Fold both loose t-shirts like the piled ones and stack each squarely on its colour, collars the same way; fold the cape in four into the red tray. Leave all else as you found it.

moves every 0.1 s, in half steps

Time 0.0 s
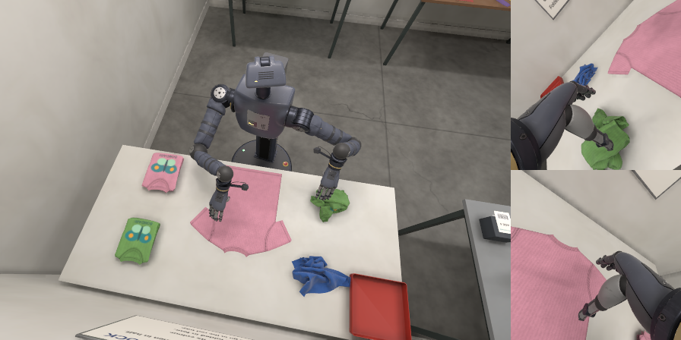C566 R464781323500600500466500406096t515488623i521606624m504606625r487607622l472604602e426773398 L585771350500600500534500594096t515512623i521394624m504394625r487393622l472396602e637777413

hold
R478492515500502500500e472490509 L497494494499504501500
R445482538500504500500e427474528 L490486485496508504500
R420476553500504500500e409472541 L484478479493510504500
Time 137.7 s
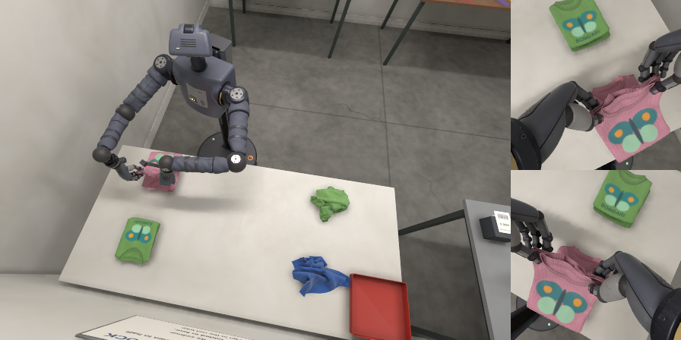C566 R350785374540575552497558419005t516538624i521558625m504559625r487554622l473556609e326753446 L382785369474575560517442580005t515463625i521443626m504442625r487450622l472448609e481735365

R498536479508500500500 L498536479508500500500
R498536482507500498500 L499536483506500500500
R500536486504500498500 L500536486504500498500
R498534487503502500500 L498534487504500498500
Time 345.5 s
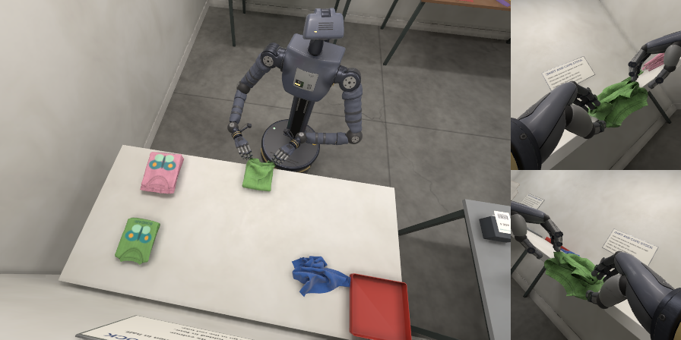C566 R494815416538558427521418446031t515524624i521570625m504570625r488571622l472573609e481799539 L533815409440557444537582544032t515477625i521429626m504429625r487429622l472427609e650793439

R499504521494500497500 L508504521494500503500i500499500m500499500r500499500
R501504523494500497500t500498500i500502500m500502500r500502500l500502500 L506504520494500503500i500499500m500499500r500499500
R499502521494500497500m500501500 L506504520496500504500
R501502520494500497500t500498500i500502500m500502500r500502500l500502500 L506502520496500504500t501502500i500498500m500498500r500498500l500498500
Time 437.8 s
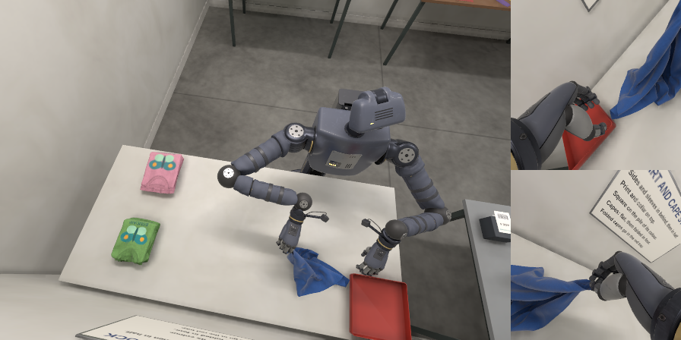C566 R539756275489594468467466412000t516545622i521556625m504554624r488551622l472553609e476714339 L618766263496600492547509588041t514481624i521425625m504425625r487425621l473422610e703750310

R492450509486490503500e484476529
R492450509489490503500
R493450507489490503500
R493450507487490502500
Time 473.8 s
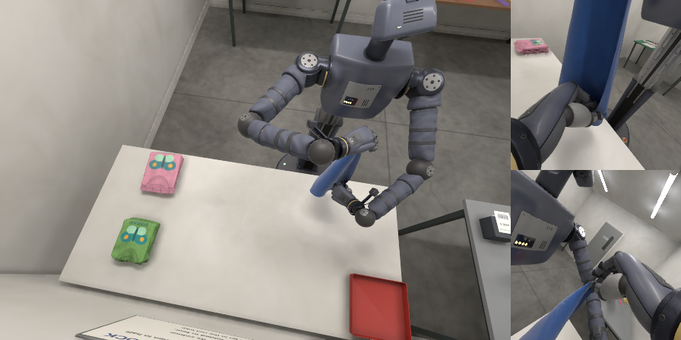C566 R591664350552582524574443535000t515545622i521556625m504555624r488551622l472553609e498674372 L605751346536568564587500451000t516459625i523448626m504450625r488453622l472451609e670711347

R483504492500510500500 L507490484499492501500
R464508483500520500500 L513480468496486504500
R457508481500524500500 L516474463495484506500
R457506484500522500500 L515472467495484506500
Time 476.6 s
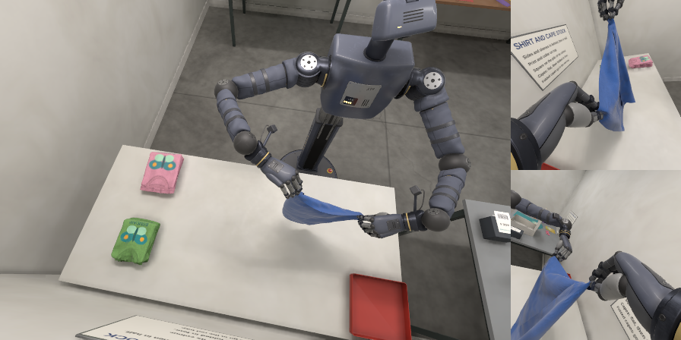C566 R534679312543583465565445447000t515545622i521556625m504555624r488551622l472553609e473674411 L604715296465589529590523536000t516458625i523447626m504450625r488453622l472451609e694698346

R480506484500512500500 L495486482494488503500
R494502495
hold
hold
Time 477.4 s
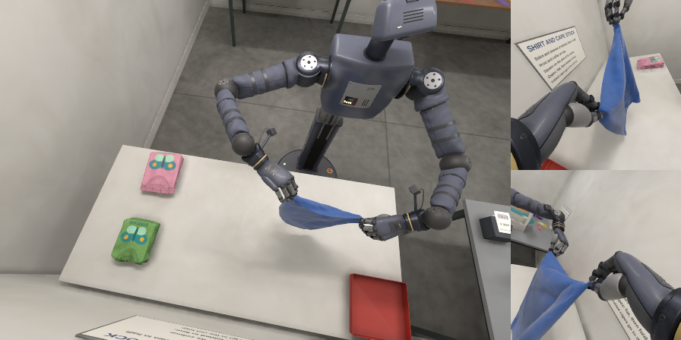C566 R531680309540583462560445443000t515545622i521556625m504555624r488551622l472553609e473674412 L603713293462589523587526542000t516458625i523447626m504450625r488453622l472451609e694698346

R468512467500522500500 L491476469487480505500
R471510467501520501500e500492497 L491478469489478503500
R472510468500520503500e500492497 L491480469489478503500
R475510468499522501500e500492497 L489482471487480505500
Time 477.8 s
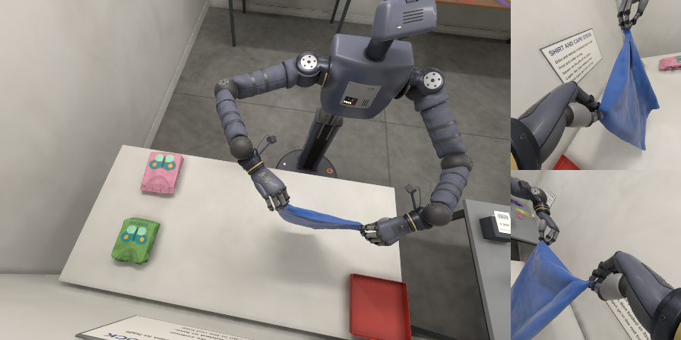C566 R524682301533584457551445434000t515545622i521556625m504555624r488551622l472553609e473673411 L600709286457590509579533553000t516458625i523447626m504450625r488453622l472451609e695697346

R475510468500520500500 L489482471489480503500
R475508468500516500500 L488482469489480500500
R476510467499516501500 L485482469490482499500
R476510467497516500500 L484482471490482499500e491482489
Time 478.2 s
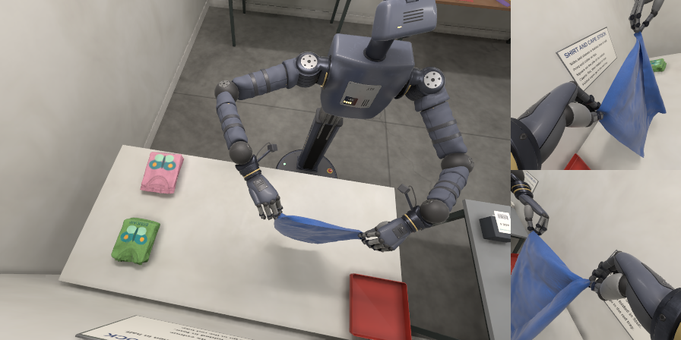C566 R519685294527584453542445428000t515545622i521556625m504555624r488551622l472553609e474673409 L597705278456590496570537560000t516458625i523447626m504450625r488453622l472451609e693695344

R478510468499516499500 L486484471490480499500
R476510470500516500500 L489484471489480498500
R479508469499514501500 L485484472489482498500
R478508468497514500500 L484484471490482499500
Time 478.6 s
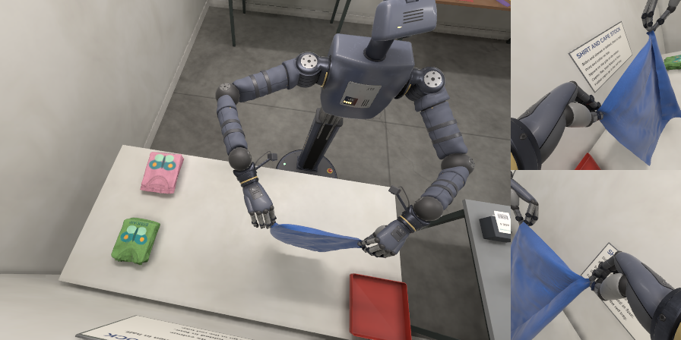C566 R514687287522583449534444424000t515545622i521556625m504555624r488551622l472553609e475673405 L594701271459589483562541567000t516458625i523447626m504450625r488453622l472451609e691692342

R478508468499516499500 L484486471490480499500
R478510468500516500500 L484486471490480499500
R479508467499516501500 L484484471489480498500
R481508468499516501500 L486486471489480498500
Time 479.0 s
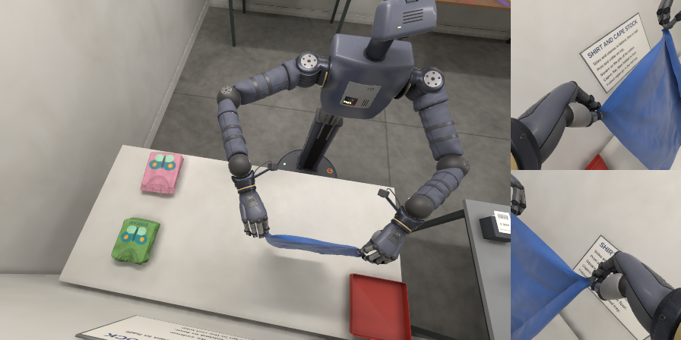C566 R509689279516583446525444421000t516546622i521554624m504555624r488551622l472553609e477673401 L591698264463588470552546572000t516458625i523447626m504451625r488453622l472451609e685692340

R482508467499516499500 L482486472490482499500
R482508467499516499500 L482488472490482499500
R482508467499516501500e511496477 L482488469489480498500
R482510467499516501500e511494480 L481488471489480498500
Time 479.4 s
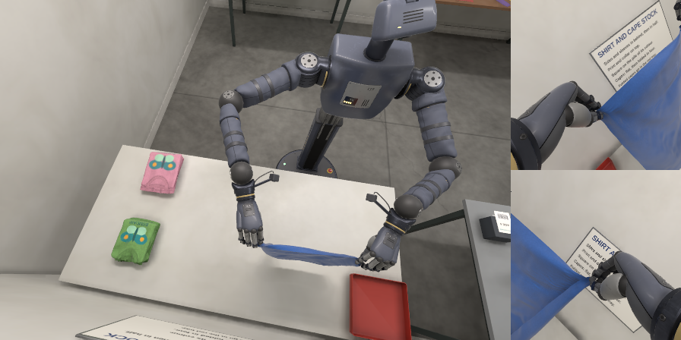C566 R505691272510582444515443419000t516546622i521554624m504555624r488551622l472553609e479673397 L587695257470586459542551575000t516458625i523447626m504451625r488453622l472451609e677692338

R483508468499516499500 L481488471490480499500
R483508468500516500500 L482490472490480499500
R485508466499516501500 L482490472489482498500
R486508468499514501500 L482490472489484498500
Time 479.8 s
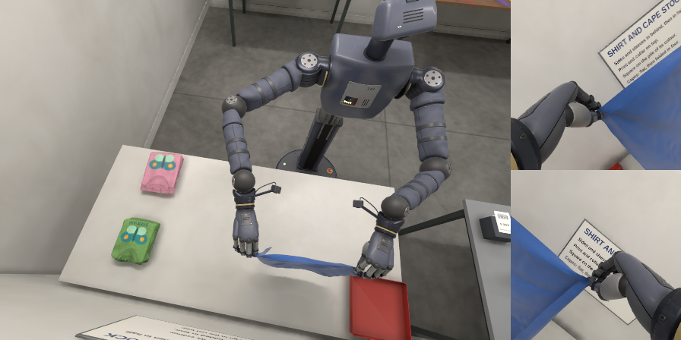C566 R501692265504582443506443418000t516546622i521554624m504555624r488551622l472553609e482673391 L583693251477583449533556576000t516458625i523447626m504451625r488453622l472451609e668691337

R494506480500508500500 L488494483493488499500
R498500493
hold
hold
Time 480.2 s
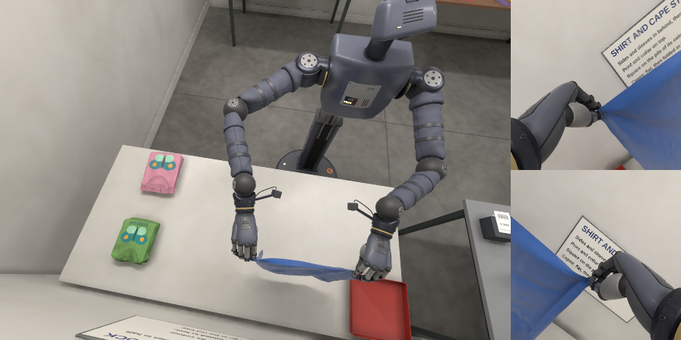C566 R500693263503582443504443418000t515546622i521554624m504555624r488551622l472553609e484674389 L582693249479582446530558576000t516458625i523447626m504451625r488453622l472451609e664691337

hold
hold
L500502497
hold
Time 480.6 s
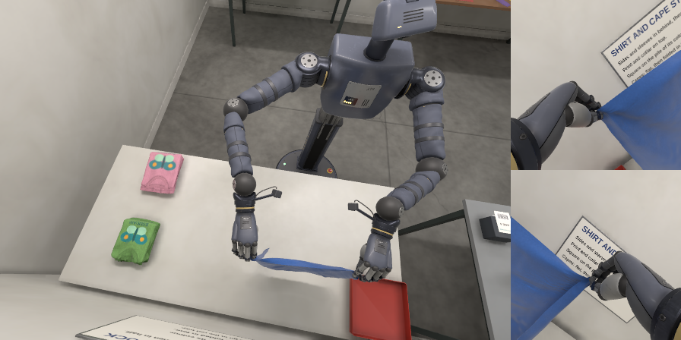C566 R500693263503582443504443418000t515546622i521554624m504555624r488551622l472553609e484674389 L582693249479582446530558576000t516458625i523447626m504451625r488453622l472451609e664691337

L501500499
hold
L501498501
hold
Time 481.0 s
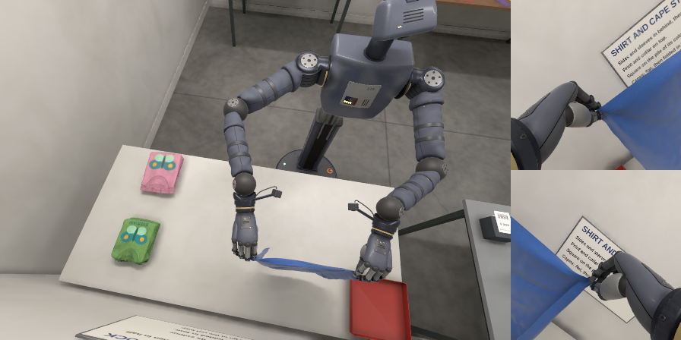C566 R500693263503582443504443418000t515546622i521554625m504555624r488551622l472553609e484674389 L582693249479582446530558576000t516458625i523447626m504451625r488453622l472451609e664691337

hold
hold
hold
hold
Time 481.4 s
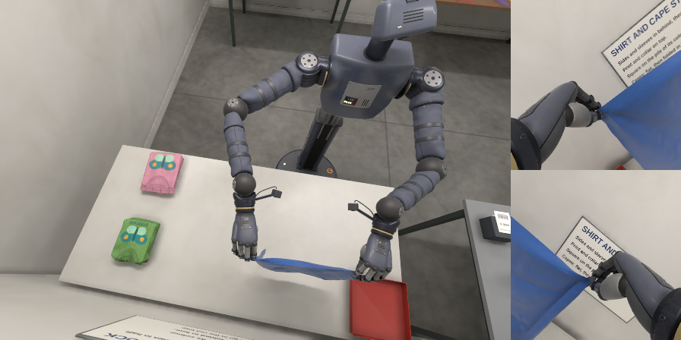C566 R500693263503582443504443418000t515546622i521554624m504555624r488551622l472553609e484674389 L582693249479582446530558576000t516458625i523447626m504451625r488453622l472451609e664691337

hold
hold
hold
hold
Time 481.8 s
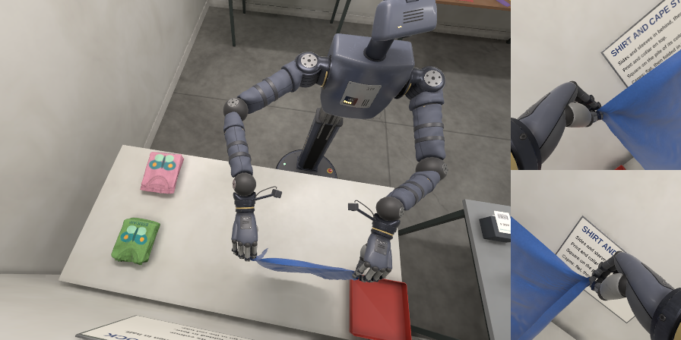C566 R500693263503582443504443418000t515546622i521554624m504555624r488551622l472553609e484674389 L582693249479582446530558576000t516458625i523447626m504451625r488453622l472451609e664691337

hold
hold
hold
hold
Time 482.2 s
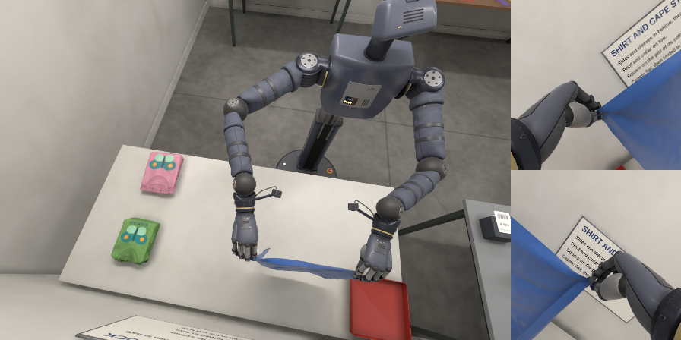C566 R500693263503582443504443418000t515546622i521554624m504555624r488551622l472553609e484674389 L582693249479582446530558576000t516458625i523447626m504451625r488453622l472451609e664691337

hold
hold
hold
hold
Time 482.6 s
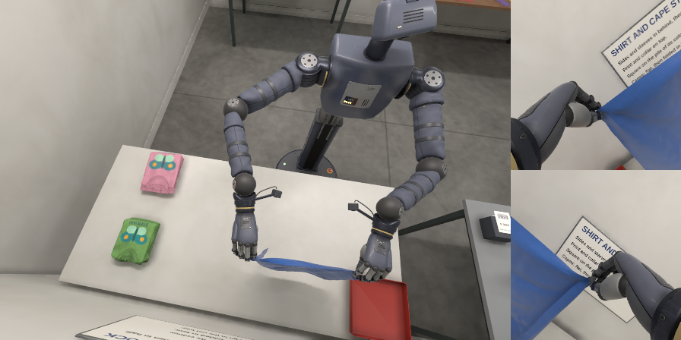C566 R500693263503582443504443418000t515546622i521554624m504555624r488551622l472553609e484674389 L582693249479582446530558576000t516458625i523447626m504451625r488453622l472451609e664691337

hold
hold
hold
hold
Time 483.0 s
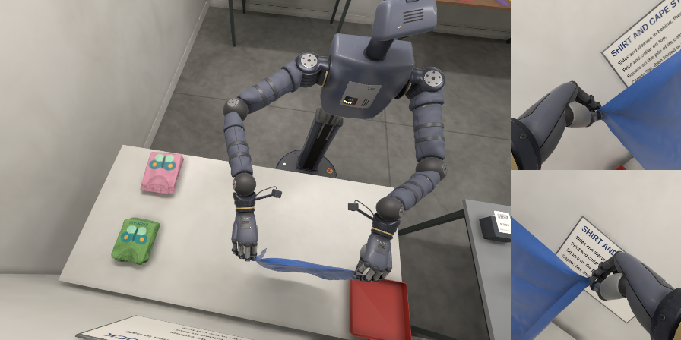C566 R500693263503582443504443418000t515546622i521554624m504555624r488551622l472553609e484674389 L582693249479582446530558576000t516458625i523447626m504451625r488453622l472451609e664691337

hold
hold
hold
hold
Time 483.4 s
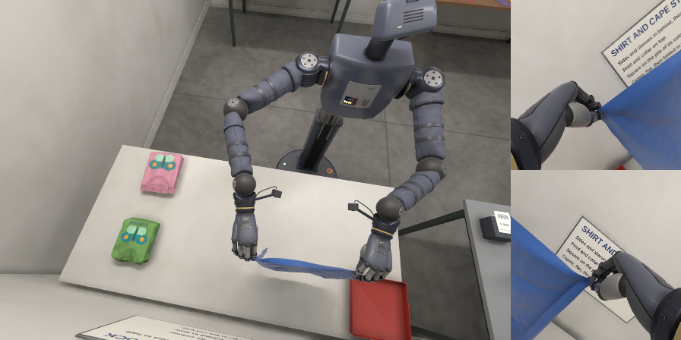C566 R500693263503582443504443418000t515546622i521554624m504555624r488551622l472553609e484674389 L582693249479582446530558576000t516458625i523447626m504451625r488453622l472451609e664691337

hold
hold
hold
hold
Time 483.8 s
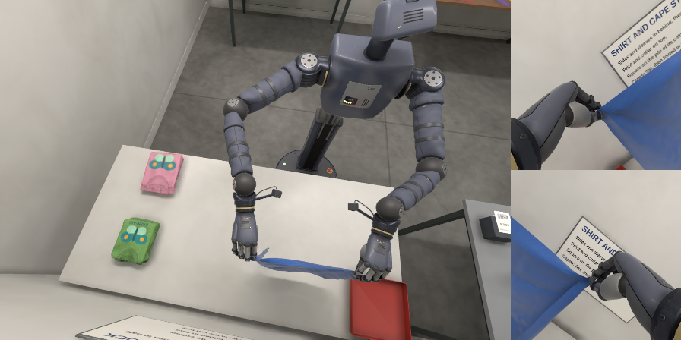C566 R500693263503582443504443418000t515546622i521554624m504555624r488551622l472553609e484674389 L582693249479582446530558576000t516458625i523447626m504451625r488453622l472451609e664691337

hold
hold
hold
R515494525500494500500 L509494503500504500500
R528488549500488500500 L516488504500506500500
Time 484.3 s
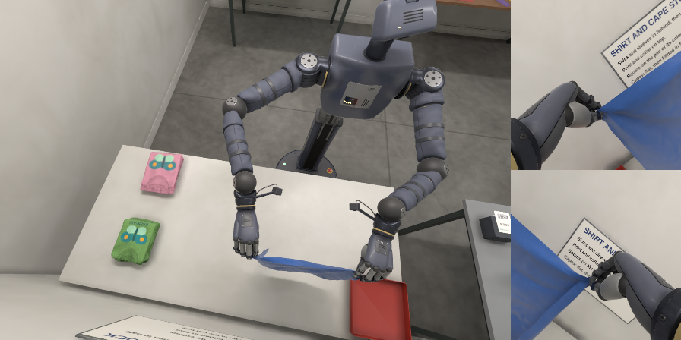C566 R502692266504582443506443418000t515546622i521554625m504555624r488551622l472553609e483674390 L584692249478582447531557576000t516458625i523447626m504451625r488453622l472451609e665691337

R533486558501484501500 L521484506501508499500
R534486557501482501500 L519484509503508500500
R536486556503482500500 L520486505503508500500
R536488553503484500500 L519488504501508499500
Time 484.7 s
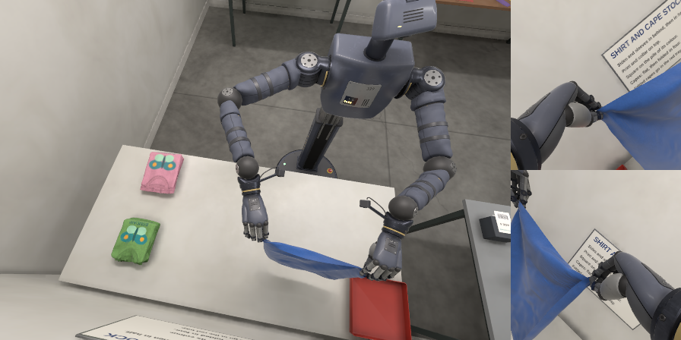C566 R510689279510583445517444419000t515546622i521554625m504555624r488551622l472553609e478672399 L588689250476583449536556575000t516458625i523447626m504451625r488453622l472451609e670689337

R537488551503484500500 L519488504500508500500
R537488551503484500500 L517488505500508500500
R537486551501484499500 L519488507503508500500
R540488551501482499500e490490529 L517486508503508500500
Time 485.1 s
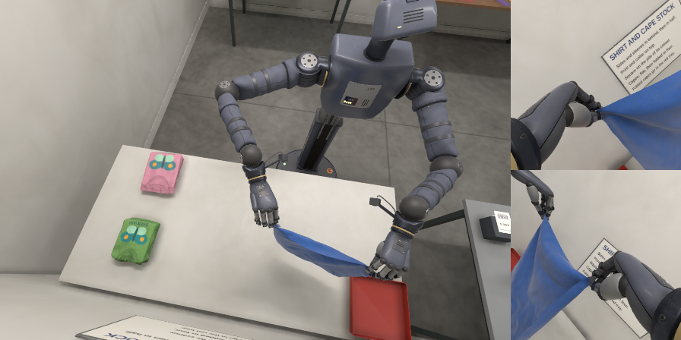C566 R518687290517583447526445421000t515546622i521554625m504555624r488551622l472553609e475671407 L591687252473583452541555573000t515458625i523447626m504451625r488453622l472451609e675688337

R540490548503482500500e490486529 L519488507501506499500
R538488547501484501500 L517490505501506499500
R540488546501484501500 L517490505501508499500e524486501
R541488544503484500500 L516488507501508499500
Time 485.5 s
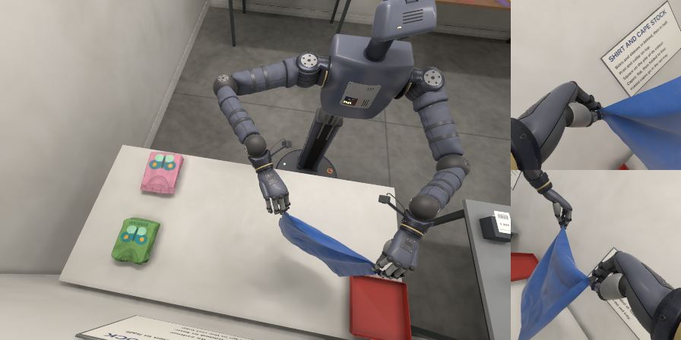C566 R527684300522584451536446424000t515546622i521554625m504555624r488551622l472553609e473669412 L595684253471584454545554571000t515458625i523447626m504450625r488453622l472451609e680686337

R541490544503484500500 L517488508503508500500
R541488544503482500500 L516488507503508500500
R541490544503484500500 L516488507501508499500
R542490543501486501500 L514490508501508499500
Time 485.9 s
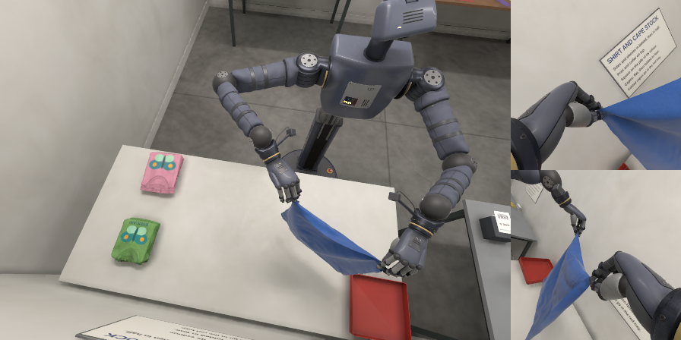C566 R536682309528585455545447428000t515546622i521554625m504555624r488551622l472553609e472668416 L598682255469585457550553569000t515458625i523447626m504450625r488453622l472451609e684684337

R544490541501486501500 L514490508501508499500
R545488540501486501500 L516490509501508499500
R548490540501488501500 L514490508501508499500
R548490540501488501500 L514490508501508499500
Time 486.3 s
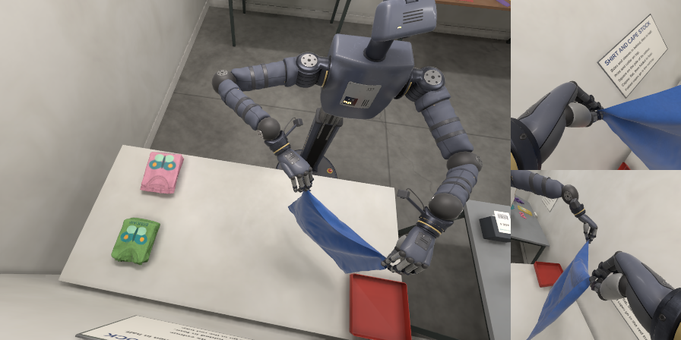C566 R546680318531586459553448432000t515546622i521554625m504555624r488551622l472553609e472668417 L601680257468586459554552566000t515458625i523447626m504450625r488453622l472451609e687682338

R548490540504486501500 L514490508503508500500
R546492535504486501500 L513492510503506500500
R530494520 L509494505500504500500
R510498507
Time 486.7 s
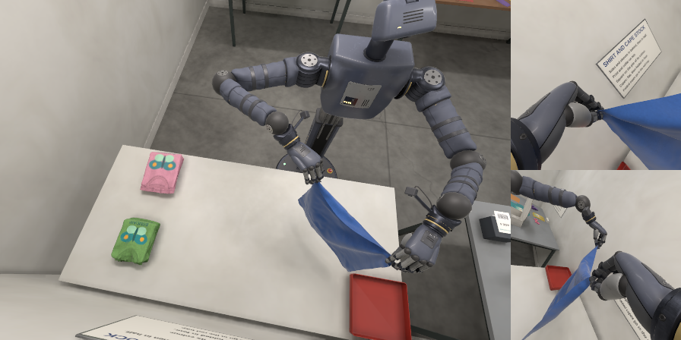C566 R554679324533587463558450435000t515546622i521554625m504555624r488551622l472553609e472667416 L603678258466586461557551564000t515458625i523448626m504450625r488453622l472451609e690681339

hold
hold
hold
hold
